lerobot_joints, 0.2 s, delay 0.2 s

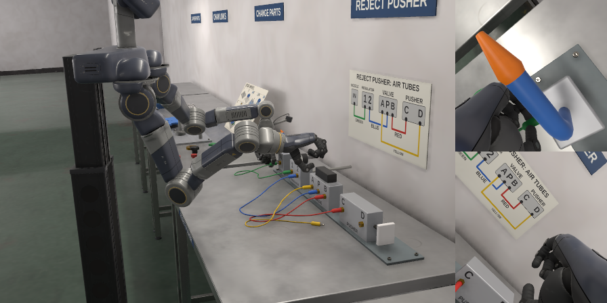R joints -7 26 37 104 33 -68 -53, 590 -281 228, 61 0 -79, 75 31 59, 14, tips 17 26 106, 17 67 107, 6 44 75, -10 40 66, -22 39 59. L joints 50 53 -65 69 45 -97 112, 530 326 44, 14 -56 -82, 21 -79 58, 0, tips 17 -36 105, 19 -57 107, 6 -45 62, -10 -43 56, -22 -42 50. Torso joints 651. Base. Camera 292 -1635 631, 3 97 -25, 100 -4 -4
{"right_j1.pos": -7.0, "right_j2.pos": 25.9, "right_j3.pos": 36.5, "right_j4.pos": 104.3, "right_j5.pos": 32.7, "right_j6.pos": -68.3, "right_j7.pos": -53.3, "right_grip.pos": 15, "right_thumb_x.pos": 16.8, "right_thumb_y.pos": 26.3, "right_thumb_z.pos": 106.4, "right_index_x.pos": 17.2, "right_index_y.pos": 67.5, "right_index_z.pos": 107.4, "right_middle_x.pos": 6.2, "right_middle_y.pos": 43.5, "right_middle_z.pos": 74.5, "right_ring_x.pos": -10.0, "right_ring_y.pos": 40.1, "right_ring_z.pos": 66.2, "right_little_x.pos": -21.7, "right_little_y.pos": 39.0, "right_little_z.pos": 59.3, "left_j1.pos": 50.4, "left_j2.pos": 53.2, "left_j3.pos": -64.7, "left_j4.pos": 69.1, "left_j5.pos": 45.2, "left_j6.pos": -96.9, "left_j7.pos": 112.3, "left_grip.pos": 0, "left_thumb_x.pos": 16.6, "left_thumb_y.pos": -36.4, "left_thumb_z.pos": 105.0, "left_index_x.pos": 19.0, "left_index_y.pos": -56.8, "left_index_z.pos": 107.4, "left_middle_x.pos": 6.4, "left_middle_y.pos": -45.3, "left_middle_z.pos": 62.3, "left_ring_x.pos": -10.0, "left_ring_y.pos": -42.5, "left_ring_z.pos": 55.8, "left_little_x.pos": -21.9, "left_little_y.pos": -41.8, "left_little_z.pos": 50.5, "t1.pos": 650.6, "forward.pos": 0.0, "left.pos": 0.0, "turn_left.pos": 0.0}

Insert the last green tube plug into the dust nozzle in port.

{"right_j1.pos": -7.0, "right_j2.pos": 26.0, "right_j3.pos": 36.5, "right_j4.pos": 104.1, "right_j5.pos": 32.6, "right_j6.pos": -68.2, "right_j7.pos": -53.3, "right_grip.pos": 15, "right_thumb_x.pos": 16.9, "right_thumb_y.pos": 26.5, "right_thumb_z.pos": 105.8, "right_index_x.pos": 16.7, "right_index_y.pos": 67.5, "right_index_z.pos": 107.3, "right_middle_x.pos": 6.2, "right_middle_y.pos": 43.7, "right_middle_z.pos": 74.9, "right_ring_x.pos": -9.7, "right_ring_y.pos": 40.4, "right_ring_z.pos": 66.0, "right_little_x.pos": -21.4, "right_little_y.pos": 38.9, "right_little_z.pos": 59.6, "left_j1.pos": 48.5, "left_j2.pos": 54.4, "left_j3.pos": -63.7, "left_j4.pos": 66.3, "left_j5.pos": 46.1, "left_j6.pos": -97.5, "left_j7.pos": 112.9, "left_grip.pos": 0, "left_thumb_x.pos": 21.6, "left_thumb_y.pos": -58.7, "left_thumb_z.pos": 91.8, "left_index_x.pos": 23.8, "left_index_y.pos": -34.0, "left_index_z.pos": 88.9, "left_middle_x.pos": 6.4, "left_middle_y.pos": -44.5, "left_middle_z.pos": 62.8, "left_ring_x.pos": -10.5, "left_ring_y.pos": -42.0, "left_ring_z.pos": 56.4, "left_little_x.pos": -21.4, "left_little_y.pos": -41.3, "left_little_z.pos": 50.8, "t1.pos": 650.6, "forward.pos": 0.0, "left.pos": 0.0, "turn_left.pos": 0.0}
